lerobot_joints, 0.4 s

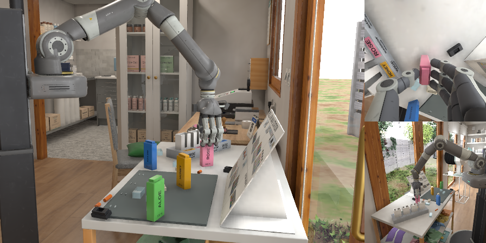R joints -5 57 -30 93 25 47 37, 621 -178 110, 0 -4 -100, -3 -100 4, 25, tips 0 -26 176, 30 21 178, 0 23 178, -30 22 178. Torso joints 892. Base. Camera -69 -1455 438, 41 90 -17, 91 -41 1
{"j1.pos": -5.4, "j2.pos": 56.8, "j3.pos": -30.5, "j4.pos": 93.2, "j5.pos": 25.3, "j6.pos": 46.6, "j7.pos": 37.1, "grip.pos": 17, "thumb_x.pos": 0.0, "thumb_y.pos": -25.8, "thumb_z.pos": 176.4, "index_x.pos": 30.3, "index_y.pos": 20.7, "index_z.pos": 178.4, "middle_x.pos": 0.0, "middle_y.pos": 22.7, "middle_z.pos": 178.4, "ring_x.pos": -30.3, "ring_y.pos": 21.9, "ring_z.pos": 177.9, "t1.pos": 892.1, "forward.pos": 0.0, "left.pos": 0.0, "turn_left.pos": 0.0}

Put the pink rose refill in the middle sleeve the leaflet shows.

{"j1.pos": -5.5, "j2.pos": 56.6, "j3.pos": -30.5, "j4.pos": 93.3, "j5.pos": 25.2, "j6.pos": 46.7, "j7.pos": 37.1, "grip.pos": 5, "thumb_x.pos": 0.0, "thumb_y.pos": -7.5, "thumb_z.pos": 169.2, "index_x.pos": 30.3, "index_y.pos": 12.8, "index_z.pos": 175.1, "middle_x.pos": 0.0, "middle_y.pos": 12.7, "middle_z.pos": 175.3, "ring_x.pos": -30.3, "ring_y.pos": 11.9, "ring_z.pos": 175.1, "t1.pos": 892.1, "forward.pos": 0.0, "left.pos": 0.0, "turn_left.pos": 0.0}
